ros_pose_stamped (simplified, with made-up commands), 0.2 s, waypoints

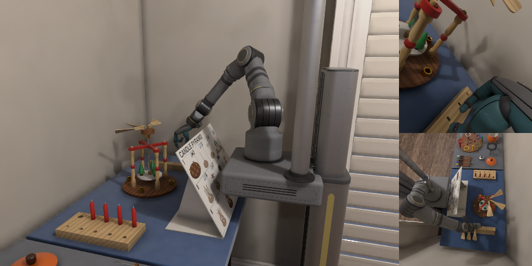R 456 -233 127, 0 -2 -100, 99 13 0, 10, tips 13 23 105, 13 55 105, 5 36 62. Base. Camera -5 1032 537, 27 -93 -25, -96 -28 0
pose: {position: {x: 0.4561, y: -0.2328, z: 0.1271}, orientation: {x: 0.659, y: 0.752, z: -0.008, w: 0.010}}
gripper: {position: 0.0105}
thumb: {thumb_x: 0.0128, thumb_y: 0.0228, thumb_z: 0.1045}
index: {index_x: 0.0128, index_y: 0.0554, index_z: 0.1054}
middle: {middle_x: 0.0049, middle_y: 0.0364, middle_z: 0.0622}
base: {forward: 0.0000, left: 0.0000, turn_left: 0.000}

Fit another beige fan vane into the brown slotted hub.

pose: {position: {x: 0.4538, y: -0.2521, z: 0.0858}, orientation: {x: 0.701, y: 0.713, z: -0.002, w: 0.002}}
gripper: {position: 0.0106}
thumb: {thumb_x: 0.0126, thumb_y: 0.0229, thumb_z: 0.1045}
index: {index_x: 0.0127, index_y: 0.0550, index_z: 0.1054}
middle: {middle_x: 0.0047, middle_y: 0.0364, middle_z: 0.0621}
base: {forward: 0.0001, left: -0.0001, turn_left: 0.000}
